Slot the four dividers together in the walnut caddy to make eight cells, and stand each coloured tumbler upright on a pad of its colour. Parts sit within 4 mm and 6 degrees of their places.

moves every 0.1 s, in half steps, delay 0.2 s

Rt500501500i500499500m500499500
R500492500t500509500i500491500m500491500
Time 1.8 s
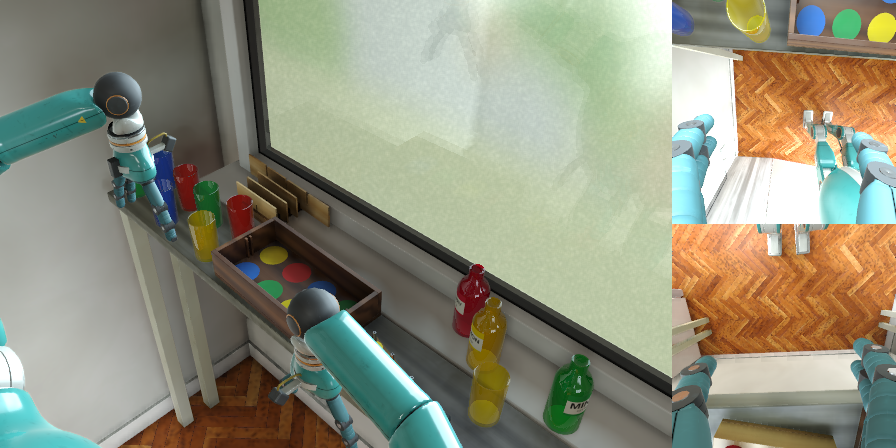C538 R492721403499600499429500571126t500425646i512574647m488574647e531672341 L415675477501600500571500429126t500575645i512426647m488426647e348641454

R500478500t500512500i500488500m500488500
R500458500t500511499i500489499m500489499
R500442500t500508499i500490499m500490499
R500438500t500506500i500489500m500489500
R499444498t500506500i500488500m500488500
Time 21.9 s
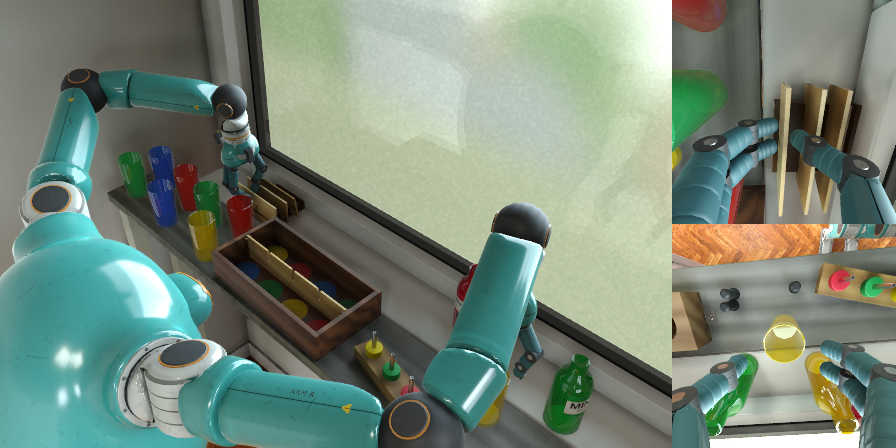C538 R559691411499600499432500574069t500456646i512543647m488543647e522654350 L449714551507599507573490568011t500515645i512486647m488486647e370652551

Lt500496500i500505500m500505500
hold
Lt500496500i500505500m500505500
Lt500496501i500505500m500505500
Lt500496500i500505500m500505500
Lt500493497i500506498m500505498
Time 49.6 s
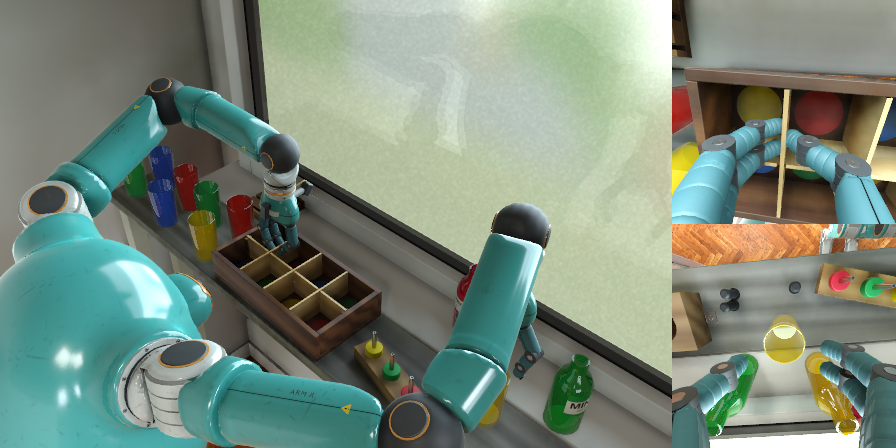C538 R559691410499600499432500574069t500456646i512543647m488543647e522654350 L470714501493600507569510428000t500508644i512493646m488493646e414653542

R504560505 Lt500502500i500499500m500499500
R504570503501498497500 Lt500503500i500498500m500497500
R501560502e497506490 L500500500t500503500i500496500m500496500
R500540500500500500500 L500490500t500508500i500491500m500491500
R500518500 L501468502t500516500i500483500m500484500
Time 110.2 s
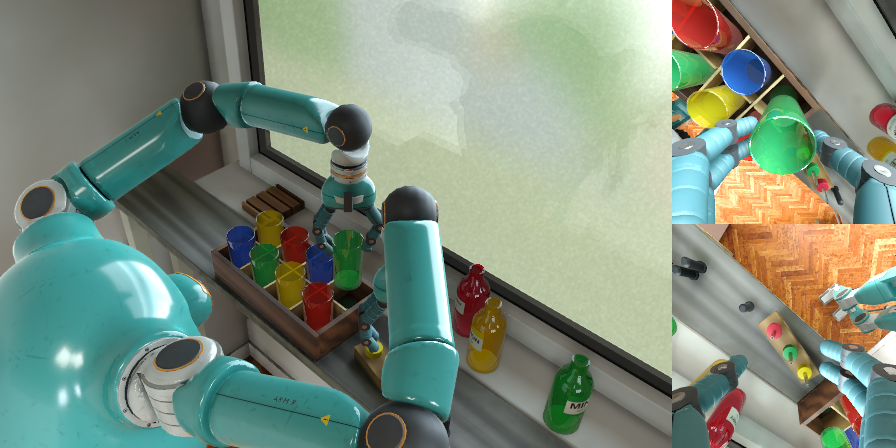C538 R524687414500600498400500503069t500456646i512542646m488543646e517648343 L505688468500600499600500496049t500533645i512468646m488467647e442640508

L499546498
L499522498
L500506500
hold
L500502500501500502500
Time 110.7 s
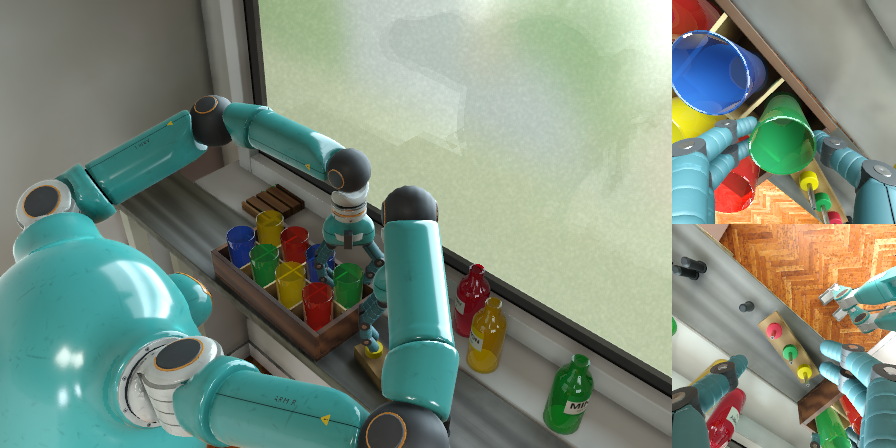C538 R524687414500600498400500503069t500456646i512542646m488543646e517648343 L505705468500600499600500497049t500533645i512468646m488467647e443648512

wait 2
Lt500493499i500505500m500506499
Lt500498500i500502500m500502500
Lt500501500i500499500m500499500
Lt500502500i500498500m500498500
Lt500503500i500497500m500497500
L500496500t500504500i500496500m500496500
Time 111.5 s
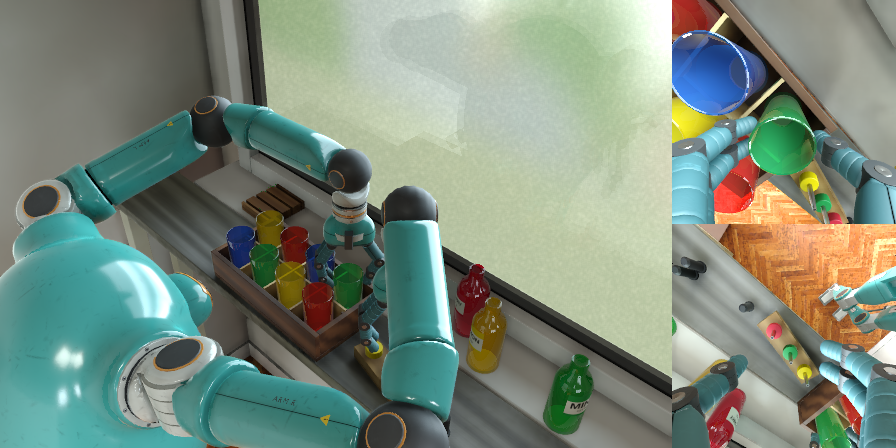C538 R524687414500600498400500503069t500456646i512542646m488543646e517648343 L505705468500600500600500497051t500534645i512467647m488466647e443648511

L498472501t500509500i500492500m500492500
L496448500
L484436503t500505500i500495500
L468434511
L438440519
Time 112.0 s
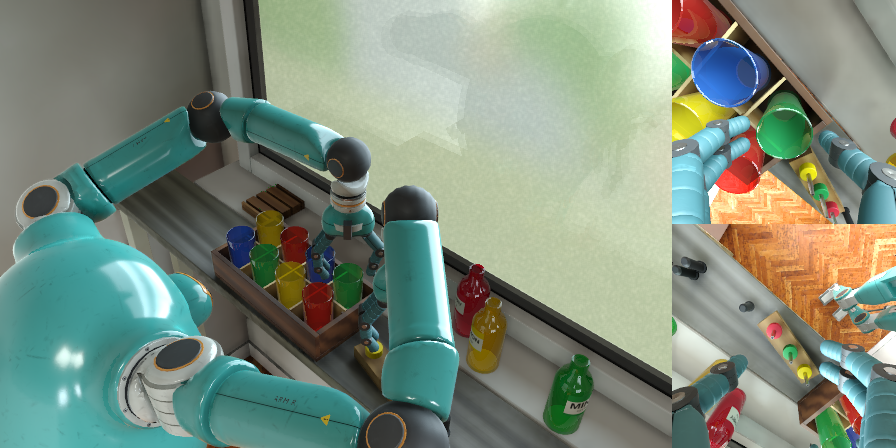C538 R524687414500600498400500503069t500456646i512542646m488543646e517648343 L504698468500600500600500496068t500543645i512459647m488458647e443645511

L412450525i500499500
L396456528
L396460528e423468557
L419470521e438476541
L449482513e460486524
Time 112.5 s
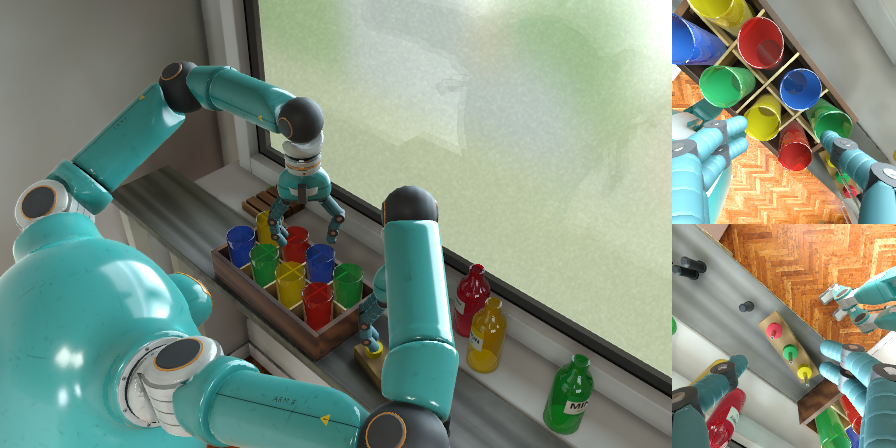C538 R524687414500600498400500503069t500456646i512542646m488543646e517648343 L483684474500600500600500496069t500544645i512458647m488457647e429636522

L477492507
hold
hold
hold
hold
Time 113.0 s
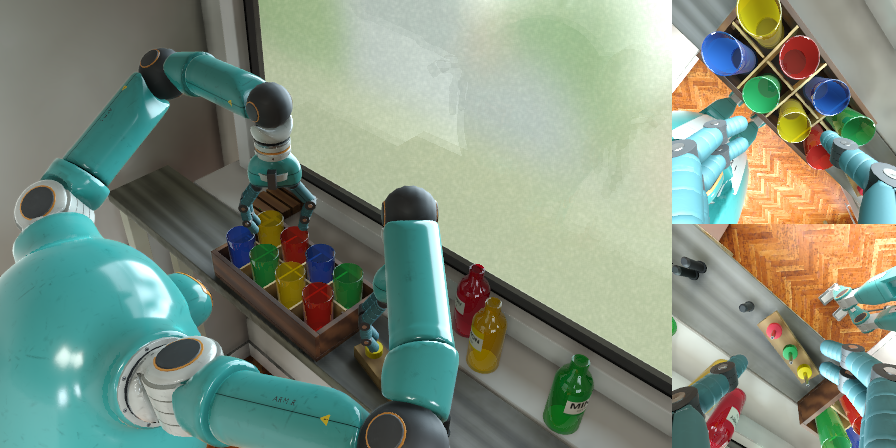C538 R524687414500600498400500503069t500456646i512542646m488543646e517648343 L473680477500600500600500496070t500544645i512457647m488457647e420632528

hold
hold
hold
hold
hold
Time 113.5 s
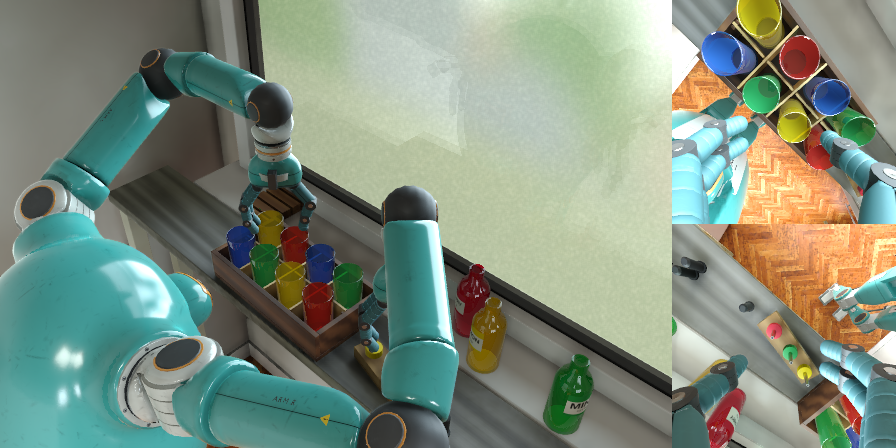C538 R524687414500600498400500503069t500456646i512542646m488543646e517648343 L473680477499600500600501496070t500544645i512457647m488457647e420632528

hold
hold
hold
hold
hold
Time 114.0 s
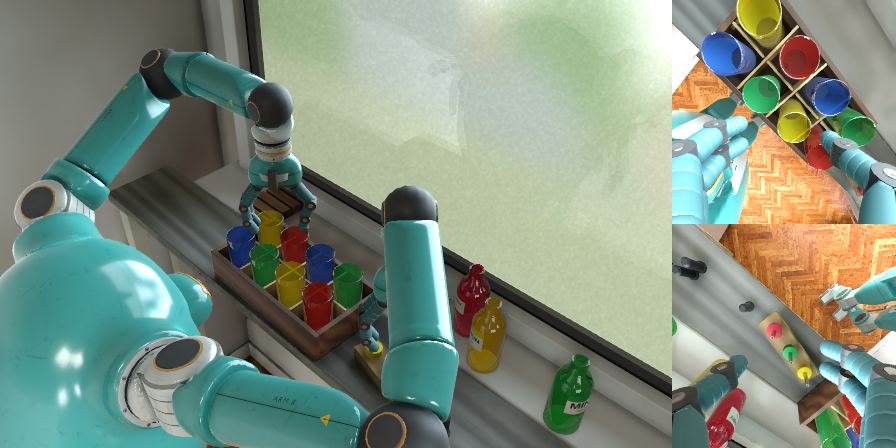C538 R524687414500600498400500503069t500456646i512542646m488543646e517648343 L473680477499600500600501497070t500544645i512457647m488457647e420632528

done
